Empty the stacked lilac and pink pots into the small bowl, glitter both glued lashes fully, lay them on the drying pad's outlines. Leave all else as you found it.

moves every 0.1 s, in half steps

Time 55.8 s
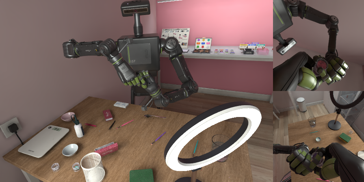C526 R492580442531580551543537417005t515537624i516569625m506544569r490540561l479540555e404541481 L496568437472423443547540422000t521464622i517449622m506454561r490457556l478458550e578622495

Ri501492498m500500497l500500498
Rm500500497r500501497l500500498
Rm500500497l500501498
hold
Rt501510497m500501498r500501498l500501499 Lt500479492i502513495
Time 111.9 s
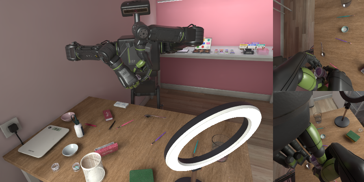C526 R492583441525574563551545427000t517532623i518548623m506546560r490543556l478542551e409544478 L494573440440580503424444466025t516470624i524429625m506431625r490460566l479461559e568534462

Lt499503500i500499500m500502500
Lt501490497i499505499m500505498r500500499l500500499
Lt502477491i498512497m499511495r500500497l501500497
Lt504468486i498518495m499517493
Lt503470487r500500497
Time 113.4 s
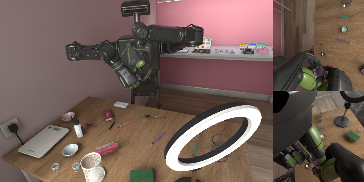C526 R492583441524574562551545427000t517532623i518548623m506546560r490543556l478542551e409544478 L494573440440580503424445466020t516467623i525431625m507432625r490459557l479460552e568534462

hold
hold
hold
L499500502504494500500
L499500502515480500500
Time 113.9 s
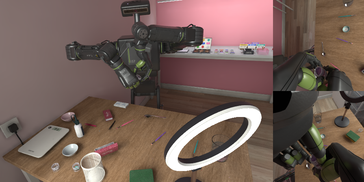C526 R492583441524574562551545427000t517532623i518548623m506546560r490543556l478542551e409544478 L494573440440580503424445464020t516467623i525431625m507432625r490458556l478459551e567534462

L502500501523468501500
L502500501526462500500
L499498502522468498500
L499498502513482499500
hold
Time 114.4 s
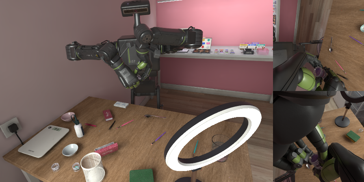C526 R492583441524574563552545427000t516532623i518548623m506546560r490543556l478542551e409544478 L494573439440580503437456436020t509467623i526433625m508430625r490458556l478459551e566536461

hold
L498498504502498501500
L499498502513482501500
L501498503526464500500
L502498501532454500500
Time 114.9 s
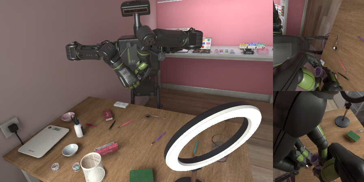C526 R492583441524574563552545427000t515531623i518548623m506546560r490543556l478542551e410544478 L495573439440580503450465421019t506466622i526434625m508430625r490458556l478459551e567538461

L500498500530456499500t512468486i496517495m497521492r500499499l500499500
L499498502520472499500
hold
Lt515469487i495516495m499522492
hold
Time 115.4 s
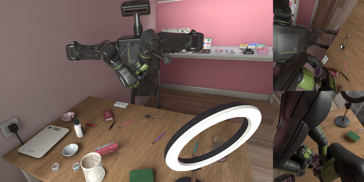C526 R492583441524574563552545427001t514531623i518547623m506546560r490543556l478542551e410544478 L495574439441581502463476410016t502464621i526435625m507431626r490457556l478458551e568540460

hold
Lt516469487i496517494m498523491
hold
hold
hold
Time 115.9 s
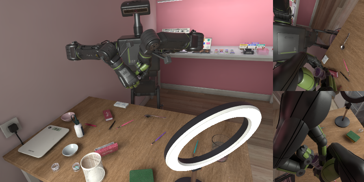C526 R492583441524574563552545427001t514531623i518547623m506546560r490543556l478542551e410544478 L495574439441581503464476410015t501464621i527436625m506431626r490457556l478458551e568540460

hold
hold
hold
L501498503500500500500
hold
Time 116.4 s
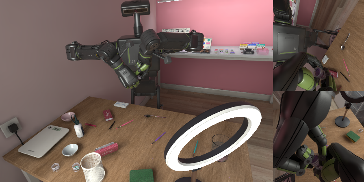C526 R492583441524574563552545427001t514531623i518547623m506546560r490543556l478542551e410544478 L495574439441581503463477410015t501464621i526436625m506431626r490457556l478458551e568540460

hold
hold
hold
L501498503500500500500
hold
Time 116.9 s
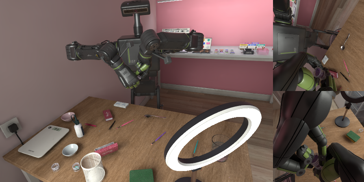C526 R492583441524574563552545427001t514531623i518547623m506546560r490543556l478542551e410544478 L495574439441581503463477410015t501464621i526437625m506431626r490457556l478458551e568540460

hold
hold
Lt517470488i496515495r499500500
Lt515485496i497506498m500512495r500501503l500501501
Lt511506501i498494500m500499498r500501504l501502505
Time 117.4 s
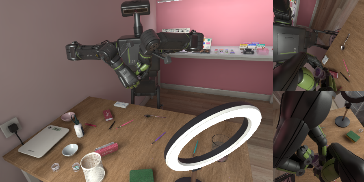C526 R492583441524574563552545427001t514531623i518547623m506546560r490543556l478542551e410544478 L495574439441581503463477410017t502465622i526436625m507431626r490458557l478459552e568540460

Lt509517502i498488500m500493499r500502508l501502507
Lt511518502i499487500m499492499r500501505
Rt504532487i505475485 Lt509515501i498490500m500493500l500501504
Rt502525492i503482491 Lt505506500i499497500m500498500r500500502l500500502
Rt502526491i503481490 Lt504503500r500500502
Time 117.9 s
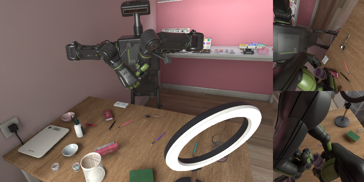C526 R492583441524574563551545427001t516531623i518548623m506546560r490543556l478542551e410544478 L495574439441581503463477410044t514482624i524422625m506423625r490459564l478461559e568540460

Rt503529489i504477487 L501496503t502503501r500500502
Rt504533486i505474484 L501492503499500502500t502503501i500501500
Rt504534486i505472483 L503490503t502503501r500501501
Rt503532487i505474485 L505488504499498502500
Rt502525492i503481491 L505490504491510501500
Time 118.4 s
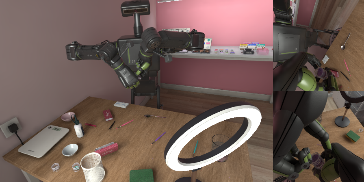C526 R492583441524574563551545427001t516531623i518548623m506546560r490543556l478542551e410543478 L496572439440580502463475410045t517484625i524423625m506424625r490460566l478461559e569540461

Rt502524492i503482491 L503494503470542501500t500501500
L500496504452568502500t499499500e490464509
L498496504445576502500t498498500
L500496504444576501500e506468511
Rt502526491i504479489 L500498504445576502500
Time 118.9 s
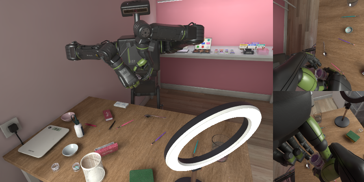C526 R492583441524575562551544427001t516531623i518549624m506546560r490543556l478542551e409543478 L496571439440580502423444468042t520481625i524423625m506424625r490460566l478461559e569532463

Rt503529489i505476486 L498498506445578502500t494500499
Rt503532487i505473484 L496498505445578503500t493503499
Rt504534486i506472483 L498496506443580503500t493506500
L500496506443578503500t495507500e548500515
Rt503531488i505476486 L500496506454564501500
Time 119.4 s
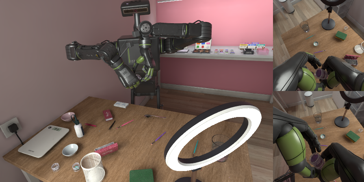C526 R492583441524574562551545427000t516531623i518547623m506546560r490543556l478542551e409543478 L496571440441580503433449554045t512483624i524423625m506424625r490460566l478461559e579531466

Rt502525491i504481490 L500498504474534500500t501501500
Rt502524492i503482491 Lt503499500
hold
hold
hold
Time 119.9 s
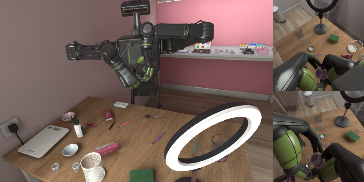C526 R492583441524574562551545427001t516531623i518548623m506546560r490543556l478542551e410543478 L496571440441581503438453563045t514483624i524423625m506424625r490460566l478461559e582531467

hold
hold
hold
hold
Lt501496500i500504500m500504500
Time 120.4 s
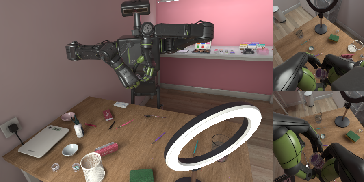C526 R492583441524574562551545427001t516531623i518548623m506546560r490543556l478542551e410543478 L496571440441581503438452563045t514483624i524423625m506424625r490460566l478461559e582531467

hold
Lt500496500i500504500m500504500
Lt500497500i500504500m500504500
Lt500497500m500504500
Lt500497500i500504500m500504500
Lt500497500i500504500m500499500
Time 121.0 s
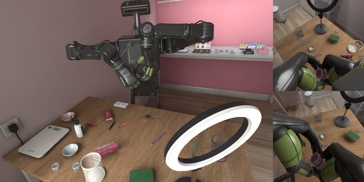C526 R492583441524574562551545427001t516531623i518548623m506546560r490543556l478542551e409543478 L496571440441581503438453563031t515477624i524431625m506430625r490460566l478461559e582531467

Lt500497500
Lt500497500i500504500
Lt500494499i499503499m500505499r500500499
Lt501483496i499508498m500511497r500500497l501500498
Lt503472489i498514495m499517494
Rt503528490i504478488 Lt502478493i499512497m499513496r500500497l501500497
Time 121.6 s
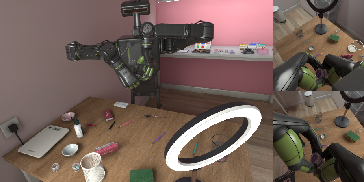C526 R492583441524574562551545427001t516531623i518548623m506546560r490543556l478542551e409543478 L496571440441581503438452563023t515471623i524434625m506431625r490460564l479461558e582531467

Rt502525492i503481490 Li498512497m500513496r500500497
Li498512497m500514496r500500497l500500498
Rt503526491i504480489 Lr500500497l500500498
Rt502525491i503481490 Lr500500497l500500498
hold
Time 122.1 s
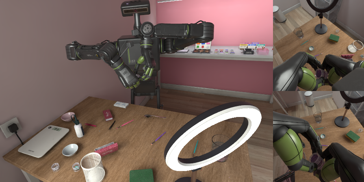C526 R492583441524574562551545427001t515531623i518548623m506546560r490543556l478542551e409543478 L496571440441581503438453563022t515471623i524435625m506432625r490460560l479460555e582531467

Ri503482491 Lm500513495r500499498l500499498
hold
hold
L499498502506494500500r499499499l500499498
L500498500522472500500
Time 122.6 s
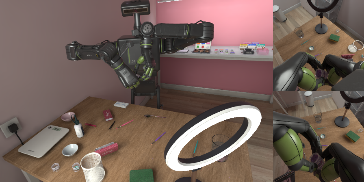C526 R492583441524574562551545427001t515531623i518548623m506546560r490543556l478542551e409543478 L496571440441581503438452562022t515471623i524435625m506432625r490459558l478459553e582531467

L500498500533454498500
Ri504480489 L500498500538446498500t502478493m500514495r500499499
Rt503529489i504477487 L501498503536452497500t505475490i498512496m500516493
Rt505533487i505474485 L501498503522472498500t509471488i498512495m499518492r500498499
Rt506535485i506473483 Lt512469487i498512496m498520492
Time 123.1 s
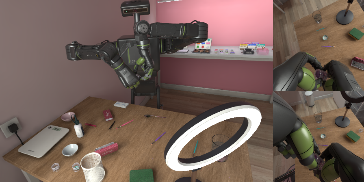C526 R492583441524574563552545427001t513531623i518547623m506546561r490543556l478542551e410543478 L496572439441581503421441516020t508470623i524439624m508431625r490458556l478459551e574530465

Lm498520491
Lt513469487
Lt514469487
hold
hold
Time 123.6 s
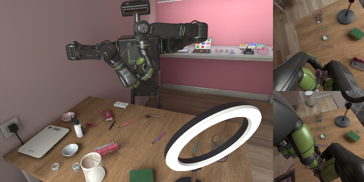C526 R492583441523574563552545427001t514531623i518547622m506546561r490543556l478542551e410543478 L496572440441581503421441516020t509470623i524439624m507431625r490457556l478459551e574530465

Lt515469486m498521491
Rt507539481i507470479 Lt516464482i497514494m498523489
Rt507541480i507469478 Lt516462481i497515494m498524489
Ri507469478 Lm498524488
hold
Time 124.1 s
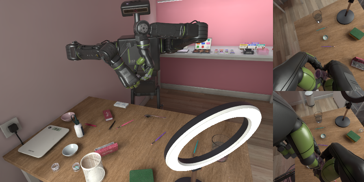C526 R492583441523574563552545427000t514531623i518546622m506546561r490543556l478542551e410543478 L496572440441581503421441516019t511470623i524439624m508431625r490457556l478459551e574530465

Lt515462480m497525488
hold
hold
Lt516462481i496518493m497525490
Lt518462481
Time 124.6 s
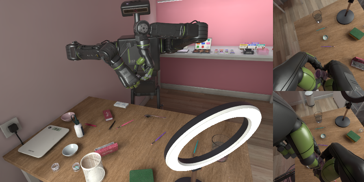C526 R492583441523574563552545427000t514531623i518546622m506546561r490543556l478542551e410543478 L496572440441581503421441517019t512470623i524439624m509431625r490457556l478459551e574530465

hold
L500498504
Lt505482490i499510496m497518491
Lt500484489i499512495m497514492
Lt496487491
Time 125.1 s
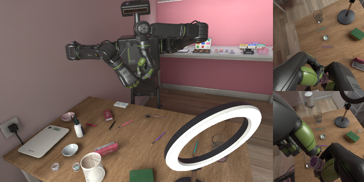C526 R492582441524575562552544427000t510529623i519543621m506546560r490543556l478542551e409543478 L496572439441581503420442516000t532444613i522446622m507443622r490457556l478459551e574531465

Lt495487491
hold
Lt495489492
Li500510495
hold
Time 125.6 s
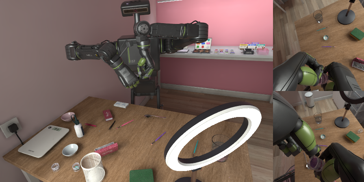C526 R492582441524575562552544427000t509529623i519543620m506546560r490543556l478542551e409543478 L496572439441581503420442516000t531442612i521447622m504445622r490457556l478459551e574531465

hold
hold
hold
hold
hold
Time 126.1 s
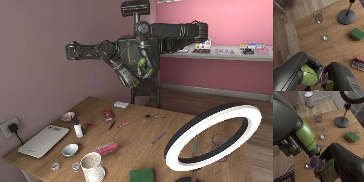C526 R492582441524575562552544427000t509529623i519543620m506546560r490543556l478542551e409543478 L496572439441581503420442516000t532442612i522447621m504445621r490457556l478459551e574531465

L500494506
Rt510541482i505475483 L504494506
Rt510540483i505476484 L507490503
Rt509539483 L512486503
Rt509538484i505476484 L516478502
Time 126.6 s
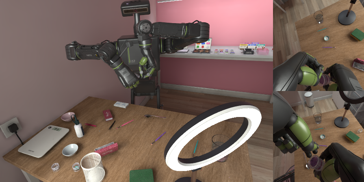C526 R492582441525575562551544426001t511529623i519544621m506546560r490543556l478542551e409543478 L498571439441581504420441516000t532442612i522447621m504449620r490457556l478459551e576531465

Ri505476485 L516474502
Rt506534487i504479487 L519472501
Rt503526492i503484492 L519472501
L513480501
hold
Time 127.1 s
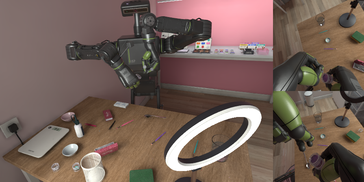C526 R492583441524574562551545427002t515530623i518547623m506546560r490543556l478542551e409543478 L503565439441581503421441516000t532442612i522447621m505456615r490457556l478459551e579528467

L501498503
hold
Lt495489493
Lt496492495i499506499m500500499
Lt495504503i499492505m500503493r500500501
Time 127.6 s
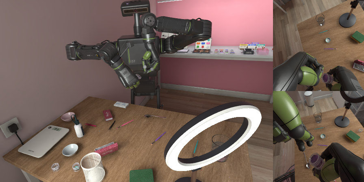C526 R492583441524574562551545427001t515530623i517548623m506546560r490543556l478542551e410543478 L503565439441581504421441516000t532443612i522446622m505456614r490457556l478459551e579528467

Lt490536513i498469507m500506478r500501502l500500501
L499498502t490558512i496458503m501503467r500503506
Lt489556507i496458497m501499472r500502508l501503505
Lt492538499i494475495l501502505
Lr500500504
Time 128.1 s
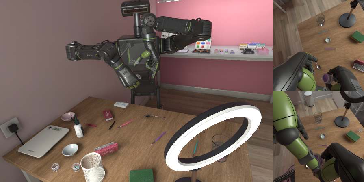C526 R492583441524574562551545427001t515530623i517548623m506546560r490543556l478542551e410543478 L503565439441581504421441516063t517505624i516396624m506459578r490459564l479461556e579528467

Lt499508499i498497499m500498497r500500502l500500502
Lt500506499m500498497l500500502
Lt499503500m500498497
Ll500500502
hold
L502498501505498504500t499484502i500510502
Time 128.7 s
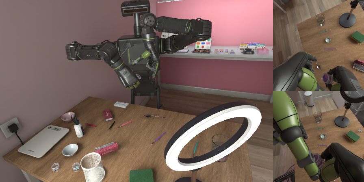C526 R492583441524574562551545427001t515530623i517548623m506546560r490543556l478542551e409543478 L503565439441580504421441515071t516512623i515395624m506456574r490459566l478461559e579528467

L507500494518496509500i500511502
L511502489528496516500t500486501i500515501
L511504489530496517500t500491500i500511500
L511504489530496517500t500491499i500510499
L510504491529496518500t500490500i500511500
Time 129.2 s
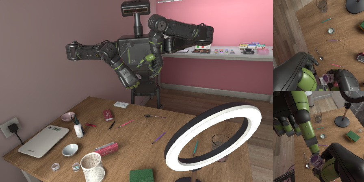C526 R492583441524574562551545427001t515530623i517548623m506546560r490543556l478542551e409543478 L505565437429568521430429495039t515490625i515415625m506456574r490459566l478461559e581535466

L510506491529496518500t500490500i500511500
L509510493530496517500t501492500i501509500m500500499l501500500
L509510493529496518500t500500499i500503500m501500500
L509510495529494518500t500498500i500501500
L509512495529494518500t500489498i501513498m500500499r500500499
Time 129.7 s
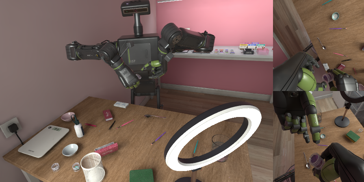C526 R492583441524574562551545427001t515530623i517548623m506546560r490543556l478542551e409543478 L507568435418546534444422471027t515483624i515425625m507456574r490459566l479461559e582543464

L508514497528494520500t500498500i500501500m499500500r500500501
L507514499528494520500i500498500
L506514500527494519500i499493501m500500501r500500501
L504516502527492519500
L503516503528492520500
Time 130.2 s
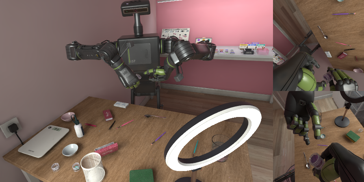C526 R492583441524574562551545427001t515530623i517548623m506546560r490543556l478542551e409543478 L509571434409520537462425447026t515481624i515425626m506456574r490460566l479461559e585554463

L503516503527492519500
L503516503526494521500e506536502
L500518504526496521500e500536500
L498518506526498521500e496540500
L496516505525500523500e488542497
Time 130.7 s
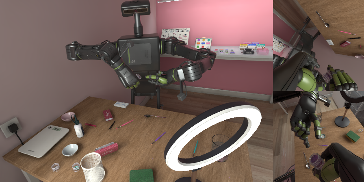C526 R492583441524574562551545427001t515530623i517548623m506546560r490543556l478542551e409544478 L509575434407492535479435428026t515481624i515425626m506456574r490460566l479461559e586564464

L493516506524504525500e483542500
L493518506524504525500
L491516507524502525500
L490514509524500525500
L489512511524500525500
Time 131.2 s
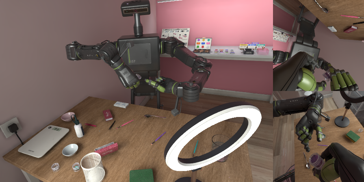C526 R492583441524574562551545427001t515530623i517548623m506546560r490543556l478542551e409543478 L507579435413462531491450414026t515481624i515425626m506456574r490460566l479461559e582576465

L489512511524500525500
L488512513525498523500
L488510514525496523500
L488508514525496523500
L488506514525496523500
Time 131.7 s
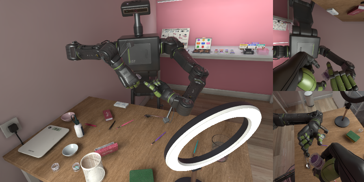C526 R492583441524574562551545427001t515530623i517548623m506546560r490543556l478542551e409543478 L505581437424438517503471404026t515481624i515425626m506456574r490460566l479461559e580589468

L488504514527496524500
L488502514528494522500
L485500516526492521500
L487498516526492521500
L488498514526492521500e500534522
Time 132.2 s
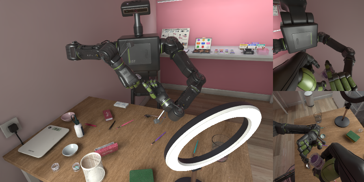C526 R492583441524574562551545427001t515530623i517548623m506546560r490543556l478542551e409543478 L502581440438421494512498401026t515481624i515425626m506456574r490460566l479461559e580600475

L488496514527492519500
L488494514527492519500
L489494511522492515500
L495496507511496509500
L498498504
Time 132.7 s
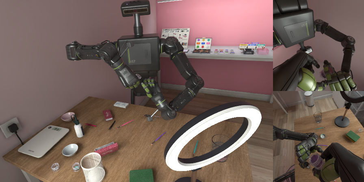C526 R492583441524574562551545427001t515530623i517548623m506546560r490543556l478542551e410544478 L500580441450417476517518403026t515481624i515425626m506456574r490460566l479461559e581608480

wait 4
L498498504
hold
hold
hold
L497486503496496498500
